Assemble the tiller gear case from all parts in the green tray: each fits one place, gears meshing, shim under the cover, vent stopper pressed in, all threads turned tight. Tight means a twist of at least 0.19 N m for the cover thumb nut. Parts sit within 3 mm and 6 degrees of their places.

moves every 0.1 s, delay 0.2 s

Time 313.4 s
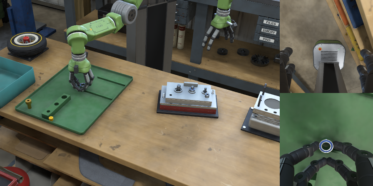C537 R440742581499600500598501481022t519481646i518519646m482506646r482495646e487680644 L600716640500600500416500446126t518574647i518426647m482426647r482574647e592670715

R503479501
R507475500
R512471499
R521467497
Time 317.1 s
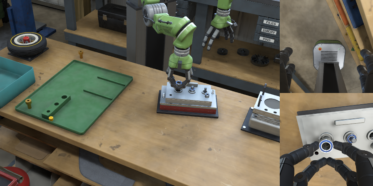C537 R545721557500600499598500481022t519481646i518519646m482506646r482495646e522676629 L600716640500600500416500446126t518574647i518426647m482426647r482574647e592670715

Ri502486495
Ri502486495
Ri502486495
Ri502486495
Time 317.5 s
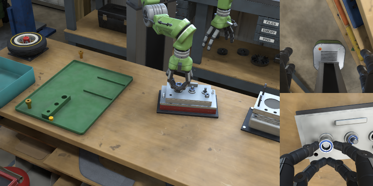C537 R545722557500600499598500481022t519481646i518519646m482506646r482495646e522676629 L600716640500600500416500446126t518574647i518426647m482426647r482574647e592670715

R500502501i502486495
R500505501i502486495
R500506501i502486495
R500504501i502486495
R500502501i502486495
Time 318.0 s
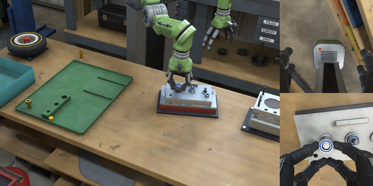C537 R545724557500600499598500481022t519481646i518519646m482506646r482495646e521676629 L600716640500600500416500446126t518574647i518426647m482426647r482574647e592670715

Ri502486495
Ri502486495
Ri502486495
R500499501499500500500i502486495
R499500501497500501500i502486495
R499501501495500501500i502486495
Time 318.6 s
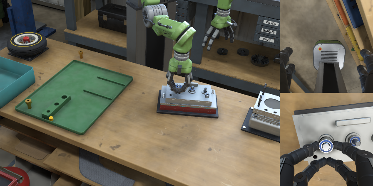C537 R545725557500600499598500481022t519481646i518519646m482506646r482495646e521677630 L600716640500600500416500446126t518574647i518426647m482426647r482574647e592670715

R499501501495500501500i502486495
R500500501496500501500i502486495
Ri502486495
R500501502i502486495
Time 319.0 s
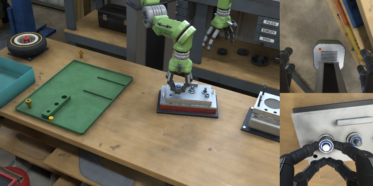C537 R545726557499600494598500481022t519481646i518519646m482506646r482495646e521679632 L600716640500600500416500446126t518574647i518426647m482426647r482574647e592670715

R500501503i502486495
Ri503486495
R500501502502500499500i503486495
R500501500504500499500i503486495
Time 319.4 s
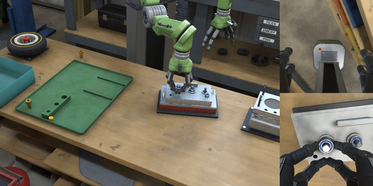C537 R545726557498600492598500481022t519481646i518519646m482506646r482495646e521679633 L600716640500600500416500446126t518574647i518426647m482426647r482574647e592670715

R499502499505500499500i503486495
R499502499504500500500i503486495
Ri503486496
R499501500501500500500i503486496
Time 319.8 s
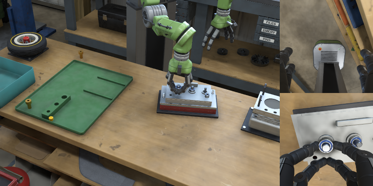C537 R545726557500600498598500481022t519481646i518519646m482506646r482495646e521678631 L600716640500600500416500446126t518574647i518426647m482426647r482574647e592670715

Ri503487496
Ri503486496
Rt500508498i502489497m500490496r500510496
Rt500503499i501496499m500496499r500504499
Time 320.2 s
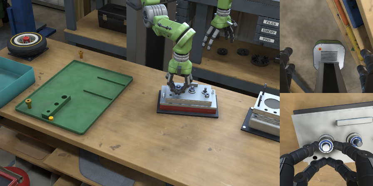C537 R545726557500600499598500481022t519481646i518519646m482506646r482495646e521677629 L600716640500600500416500446126t518574647i518426647m482426647r482574647e592670715

Rt500499500i500501500m500501500r500499500
Rm500501500
Rt500499499i500502500m500502499r500498499
Rt500498500i500503501m500502500r500498500
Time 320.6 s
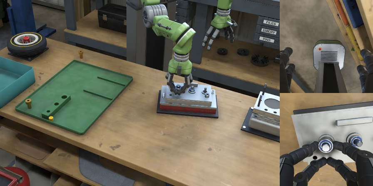C537 R545726557500600499598500481024t519479647i518519646m482507646r482494646e521677629 L600716640500600500416500446126t518574647i518426647m482426647r482574647e592670715

Rt500494500i500507501m500507500r500493500
Rt500494500i500510501m500514500r500486500
Rt500497500i500506500m500513500r500486500
Rt500501500i500502500m500510501r500489501
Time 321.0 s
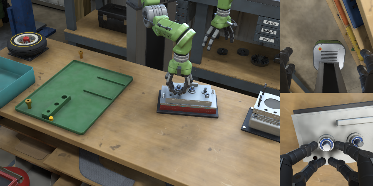C537 R545727557500600499598500481033t519475646i518524646m482512646r482489646e521677629 L600716640500600500416500446126t518574647i518426647m482426647r482574647e592670715

Rt500503500i500498500
Ri500496500
Rm500501500
hold
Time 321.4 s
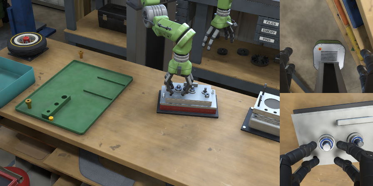C537 R545727557500600499598500481037t519475646i518527646m482523647r482477646e521677629 L600716640500600500416500446126t518574647i518426647m482426647r482574647e592670715

hold
R500492501
R501484501
R506479500500501500500
R513478498500502500500t500502500i500498500m500497500r500503500
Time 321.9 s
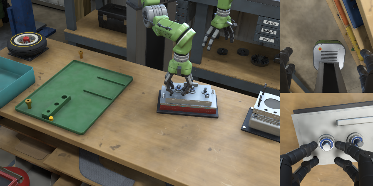C537 R545727557500600499598500481032t519476646i518524646m482524647r482476647e521677629 L600716640500600500416500446126t518574647i518426647m482426647r482574647e592670715

R524479494500503500500t500504500i500496500m500495500r500505500
R534483491501504500500t500504500i500496500r500504500
R542490489501505500500t500501500i500498500m500497499r500503499
R544495488500506500500t500505499i500493498m500492498r500508498
